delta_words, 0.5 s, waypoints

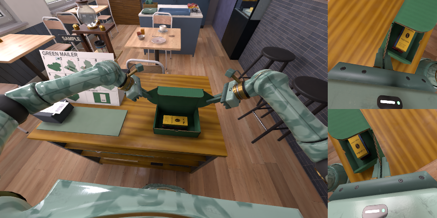R 220 391 347, -54 78 32, 42 -8 90, 2. L -72 391 377, 60 77 19, 21 8 -97, 2. Base. Head 6 53. Camera 1346, 0 80 61, 100 0 0

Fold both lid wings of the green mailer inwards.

R left 15 away 5 cw 21 tipleft 1 close 2 L right 4 down 2 away 1 ccw 22 tipright 2 close 2
